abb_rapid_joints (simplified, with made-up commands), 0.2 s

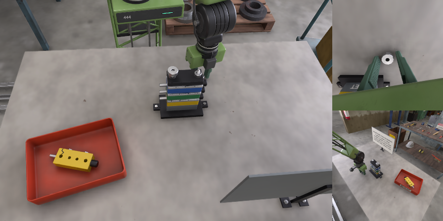R joints -12 30 118 0 32 4, 711 135 6, 0 0 -100, -14 99 0, 41. Torso joints 631. Base. Camera 1205 -108 638, -52 13 -85, 21 98 3
MoveAbsJ [-11.8,30.0,118.4,-0.2,31.8,4.1], v10, fine, tool0;
g_MoveTo 40.8;
Set_torso [631.0];
Set_base [0.0,0.0,0.0];

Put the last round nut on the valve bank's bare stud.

g_MoveTo 22.8;
Set_base [0.0,-0.2,0.0];
